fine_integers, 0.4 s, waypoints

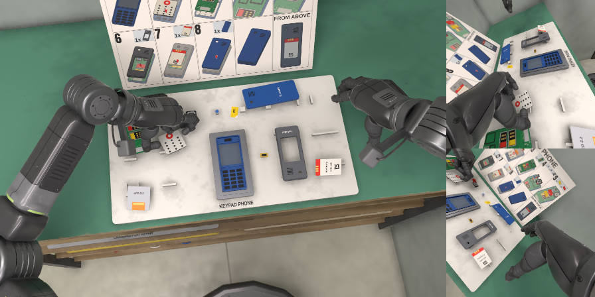R 507 -232 129, 0 0 -100, 94 34 0, 96, tips 15 -12 123, 21 106 124, 4 106 125, -13 107 122, -28 104 102. L 550 115 29, -23 -3 -97, -33 94 5, 30, tips 16 -16 107, 16 -78 107, 6 -44 75, -10 -40 66, -21 -39 60. Base. Camera 250 44 892, 30 -3 -95, -13 -99 -1
50696,-23157,12928,18010,25739,-30,9600,1497,-1204,12306,2109,10564,12424,396,10633,12532,-1253,10668,12163,-2814,10436,10223,54960,11535,2934,5012,-28617,-89,3006,1604,-1590,10689,1589,-7838,10717,605,-4354,7453,-974,-4031,6619,-2140,-3897,5963,0,0,0

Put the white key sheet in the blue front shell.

50701,-23138,12912,18011,25739,-26,9600,1492,-1200,12307,2113,10562,12425,393,10631,12533,-1256,10666,12164,-2816,10434,10224,55188,11709,999,5012,-28616,-91,2957,1594,-1567,10660,1564,-7841,10708,603,-4355,7464,-1054,-4039,6633,-2103,-3894,5895,3,-20,-4
